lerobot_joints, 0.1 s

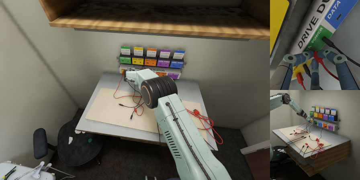R joints -30 65 57 -80 26 -86, 758 326 919, 79 -2 -61, -61 -4 -79, 12, tips 0 -12 147, 12 8 147, -13 8 147. Torso joints 306. Base. Head 8 50. Camera 43 221 1555, 64 9 -76, 14 -99 0
{"j1.pos": -29.6, "j2.pos": 64.9, "j3.pos": 56.9, "j4.pos": -80.2, "j5.pos": 26.0, "j6.pos": -86.0, "grip.pos": 8, "thumb_x.pos": 0.0, "thumb_y.pos": -12.4, "thumb_z.pos": 146.9, "index_x.pos": 12.3, "index_y.pos": 8.1, "index_z.pos": 146.9, "middle_x.pos": -12.6, "middle_y.pos": 7.7, "middle_z.pos": 147.1, "t1.pos": 306.1, "forward.pos": 0.0, "left.pos": 0.0, "turn_left.pos": 0.0, "pan.pos": 8.1, "tilt.pos": 49.9}

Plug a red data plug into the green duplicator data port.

{"j1.pos": -29.4, "j2.pos": 67.0, "j3.pos": 51.4, "j4.pos": -70.0, "j5.pos": 27.8, "j6.pos": -98.2, "grip.pos": 17, "thumb_x.pos": 0.0, "thumb_y.pos": -12.4, "thumb_z.pos": 146.2, "index_x.pos": -23.7, "index_y.pos": -2.0, "index_z.pos": 122.1, "middle_x.pos": 24.4, "middle_y.pos": -1.2, "middle_z.pos": 122.1, "t1.pos": 306.3, "forward.pos": 0.1, "left.pos": 0.0, "turn_left.pos": 0.0, "pan.pos": 8.1, "tilt.pos": 49.9}
